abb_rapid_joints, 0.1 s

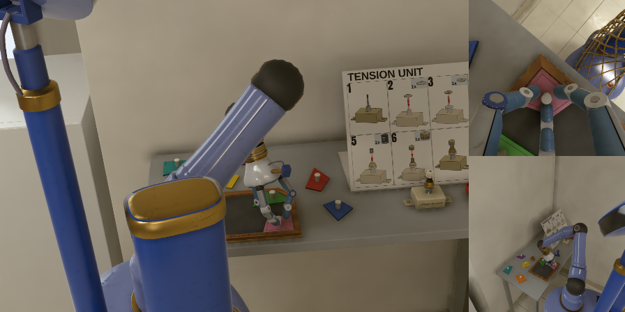R joints 89 45 61 120 117 -73 105, 264 -297 32, -38 -18 -91, 3 98 -20, 21, tips 0 -19 146, 16 9 146, -16 9 147. Torso joints 470. Camera -951 113 994, 82 -22 -52, -29 -95 -7
MoveAbsJ [88.6,45.4,61.3,120.1,116.9,-73.4,104.5], vmax, fine, tool0;
g_MoveTo 21.0;
Set_thumb [0.0,-18.8,146.5];
Set_index [16.0,9.2,146.3];
Set_middle [-15.8,9.1,146.5];
Set_torso [469.7];

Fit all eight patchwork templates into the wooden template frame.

MoveAbsJ [89.7,45.2,63.2,119.9,117.4,-74.7,104.1], vmax, fine, tool0;
g_MoveTo 23.4;
Set_thumb [0.0,-20.4,146.5];
Set_index [17.5,9.8,146.3];
Set_middle [-18.0,10.3,146.6];
